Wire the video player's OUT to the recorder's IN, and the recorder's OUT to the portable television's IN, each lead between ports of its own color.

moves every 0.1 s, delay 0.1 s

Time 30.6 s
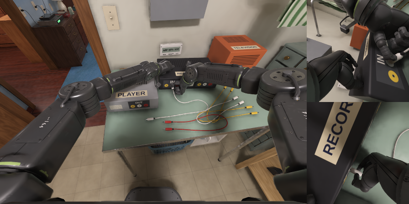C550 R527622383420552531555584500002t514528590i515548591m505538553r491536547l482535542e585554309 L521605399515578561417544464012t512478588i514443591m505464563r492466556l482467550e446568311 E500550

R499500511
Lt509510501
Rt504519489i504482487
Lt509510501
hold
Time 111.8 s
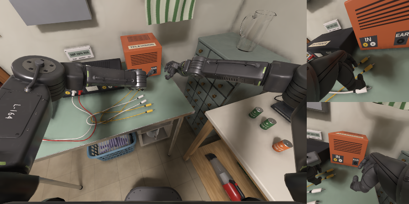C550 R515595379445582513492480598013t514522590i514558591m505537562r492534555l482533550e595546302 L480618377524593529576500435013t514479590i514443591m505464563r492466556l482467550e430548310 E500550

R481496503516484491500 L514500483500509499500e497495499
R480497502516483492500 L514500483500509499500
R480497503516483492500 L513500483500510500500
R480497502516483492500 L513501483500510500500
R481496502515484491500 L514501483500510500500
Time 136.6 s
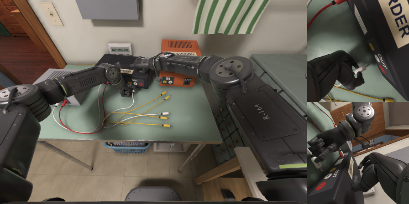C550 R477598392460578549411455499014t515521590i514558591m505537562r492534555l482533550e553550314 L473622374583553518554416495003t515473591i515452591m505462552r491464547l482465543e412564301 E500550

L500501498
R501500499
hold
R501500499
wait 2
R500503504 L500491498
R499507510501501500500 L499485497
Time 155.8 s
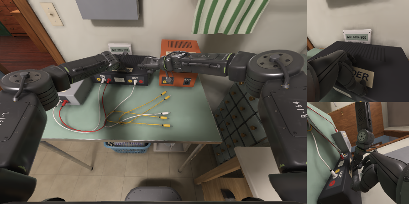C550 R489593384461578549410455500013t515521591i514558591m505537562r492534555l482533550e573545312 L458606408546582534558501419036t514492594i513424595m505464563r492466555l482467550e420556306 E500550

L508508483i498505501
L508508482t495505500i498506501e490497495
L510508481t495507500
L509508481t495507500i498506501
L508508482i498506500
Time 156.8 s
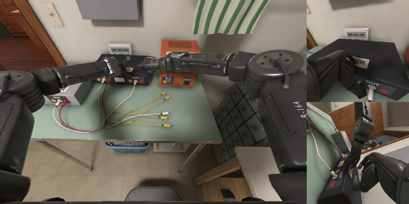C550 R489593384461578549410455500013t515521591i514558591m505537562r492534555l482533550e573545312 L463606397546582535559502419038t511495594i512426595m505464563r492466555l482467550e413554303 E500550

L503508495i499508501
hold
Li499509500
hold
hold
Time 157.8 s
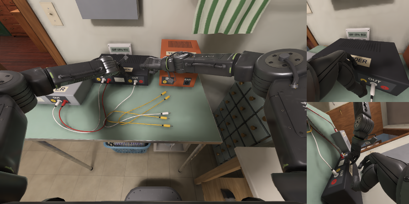C550 R492592381462579549411455504013t515521591i514558591m505537562r492534555l482533550e577543310 L460603392547582533558500419032t513494594i513434595m505464563r492466555l482467550e409553300 E500550

R527497479495508501500 L444490471501502496500i500494500
R529498479494509501500 L441495469500503496500i500496499
R530498479494509501500 L440497469500503497500
R530498478494509501500 L440498468500503497500
R530498478494509501500 L440498468501502497500
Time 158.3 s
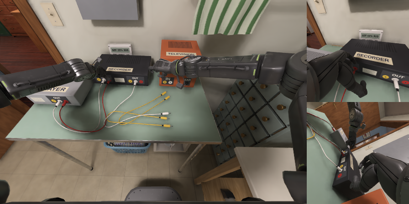C550 R504591374467582547413454518013t515521591i514558591m505537562r492534555l482533550e589540305 L438600381551579533556498417036t513494594i512428595m505464563r492466555l482467550e391550285 E500550

R530497478494509501500e517492488 L440498468501502497500e470497453
R530497479494509501500 L439498469501502497500e474498452
R530498479494508501500e515491486 L440498469501502497500e478498454
R530498478494508500500e522486478 L440498469501502497500
R530498478494509500500e520485478 L440498469501502497500
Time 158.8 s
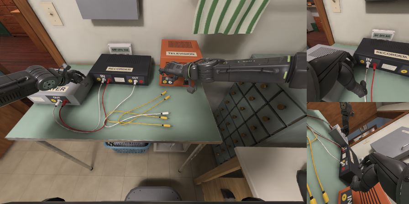C550 R517590366472585544417455532013t515521591i514558591m505537562r492534555l482533550e601535297 L413598368556577532553497415036t513494594i512427595m505464563r492466555l482467550e379549266 E500550

R530497478494509501500 L439498469501502497500
R530497479494509501500 L440498469501503497500
R530498479494509501500 L440498469501503497500
R530498479494509501500 L440498469501503497500
R529498479494509501500 L441498469501502497500
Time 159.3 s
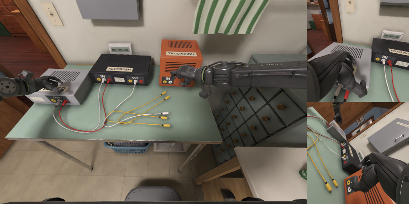C550 R529588357476588541422457546013t515521591i514558591m505537562r492534555l482533550e610530287 L388597356560574531550495414036t513494594i512427595m505464563r492466555l482467550e374551249 E500550

R527498481494508501500 L445497471501502497500
R524498483495507501500 L451497474501502498500
R519499486496506500500 L462499480501502498500
R514500490497504500500 L472499486
R509500494 L484500491
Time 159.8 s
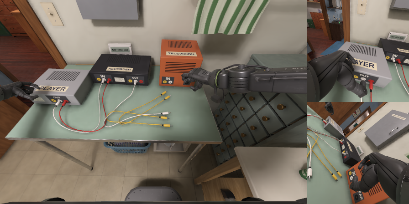C550 R539587350479591537428460557013t515521591i514558591m505537562r492534555l482533550e616526278 L368596345564571530548495412036t513494594i512427595m505464563r492466555l482467550e373552242 E500550

hold
hold
hold
hold
B501503497
B504510487
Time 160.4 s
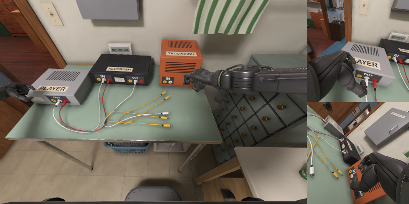C550 R541587349480591536429461558013t515521591i514558591m505537562r492534555l482533550e616524276 L365596344564571530547495412036t513494594i512427595m505464563r492466555l482467550e373552241 E500550

L500501500 B509521472
B515532458
B519541447
B523547438
B525552431
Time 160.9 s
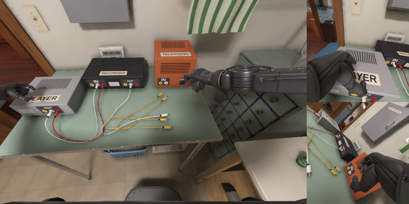C550 R541587350479591536429461558013t515521591i514558591m505537562r492534555l482533550e616524276 L365596344564571530548495412036t513494594i512427595m505464563r492466555l482467550e373552241 E500550

B527554427
B527553428
B525551431
B522547438
B519540447
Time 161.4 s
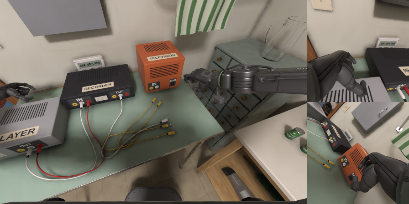C550 R541587349480591536429461558013t515521591i514558591m505537562r492534555l482533550e617524276 L365597344564571530547494412036t513494594i512427595m505464563r492466555l482467550e373552241 E500550

B515531458
B510521471
B505510486
hold
hold
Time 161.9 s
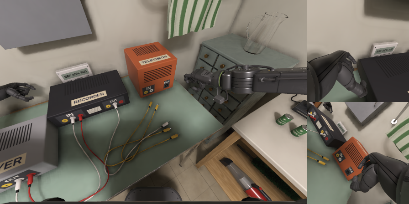C550 R541587349480591536429461558013t515521591i514558591m505537562r492534555l482533550e617524275 L366597344564571530547494412036t513494594i512427595m505464563r492466555l482467550e374552240 E500550

hold
hold
hold
Lt506497502i500496501m500500502
Lt528482502i502482502m499497517r500502507l500501502
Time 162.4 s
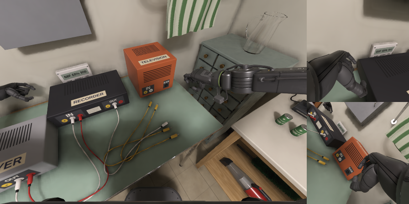C550 R541587350480591536429461558013t515521591i514558591m505537562r492534555l482533550e616524276 L365596344564571530547495412036t513494594i512427595m505464563r492466555l482467550e373552241 E500550

Lt544462493i503465495m498468541r498487534l499499516
Lt540445479i506461487m498423531r494448544l492476536
Lt515439467i507474488m499416506r494419522l485440527
Lt491452472i507488492r496428496l484436507
Lt488475484m501479487r499459481l489457489
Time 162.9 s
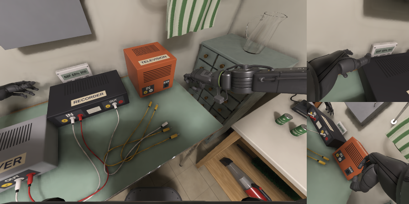C550 R541587350480591536429461558013t515521591i514558591m505537562r492534555l482533550e616524276 L365596344564571530547495412037t564440578i518385586m503397603r486421602l476445586e373552241 E500550

Lt491493497i502501501m501498498r500490492
Lt494503507i502508508m500530515r501509506l499499499
Lt491510513i502514512m500574505r503553515l504526512
Lt484515514i502522515m501584468r505582488l513559500
Lt480514510m501555451r505569455l515561475
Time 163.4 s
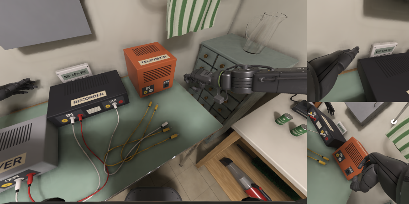C550 R541587350480591536429461558013t515521591i514558591m505537562r492534555l482533550e616524276 L365596344564571530547495412006t548419570i523389591m503411606r487400597l466408581e373552241 E500550

Lm501518462l507538459
Lt492504501i500505502r501505474l504510471
Lt498502500m500500494l503500487
Lt500502500m500499496r500499496
L500502501
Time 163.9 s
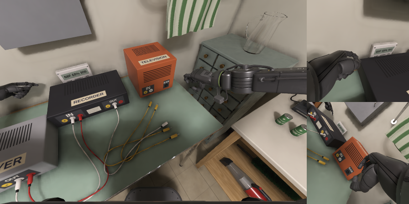C550 R541587350480591536429461558013t515521591i514558591m505537562r492534555l482533550e616524276 L365596344564571530547495412000t527433579i524407602m505467557r492469552l481469548e373552241 E500550

L500505505t500501500r500500498
L499509510m500500499r500500499
L498513515501500500500
L498517518
L499519521501499501500
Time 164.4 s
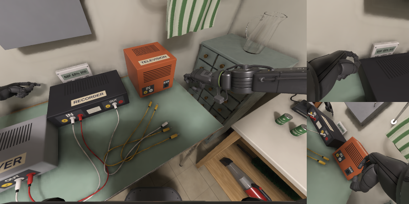C550 R541587350480591536429461558013t515521591i514558591m505537562r492534555l482533550e616524276 L365599347564571530547495412000t528434579i524408602m505466554r492468550l482469546e373552245 E500550

L502520520501499501500
L505521519
L509520515
L512519512
L511515508
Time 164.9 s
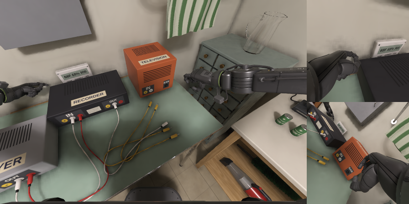C550 R541587349480591536429461558013t515521591i514558591m505537562r492534555l482533550e616524276 L366606355564570531548496412000t528434579i524408602m505466553r492468549l482469546e375554255 E500550

L509511504e502507503
L505506502
hold
hold
L501501499
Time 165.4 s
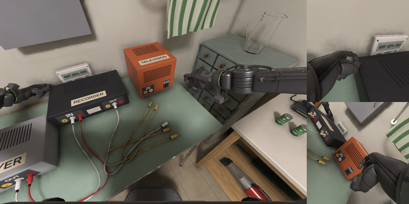C550 R541587349480591536429461558013t515521591i514558591m505537562r492534555l482533550e616524276 L369611357563571532548496412000t528434579i524407601m505466553r492468549l482469546e376556257 E500550

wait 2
Li499501501
Li499502501
L501501499
L502501499
hold
Li500503501
Li500503502
hold
Li499504502
Li499503501
L502501498
L504501497i499503501
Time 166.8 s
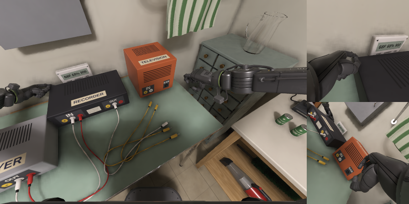C550 R541587349480591536429461558013t515521591i514558591m505537562r492534555l482533550e616524276 L369611357563571532548496412000t528434579i524406601m505466553r492468549l482469546e376556257 E500550

L506501495i499505502
L508501493
L510501491i500507503
L513502489
L515502487i500509504
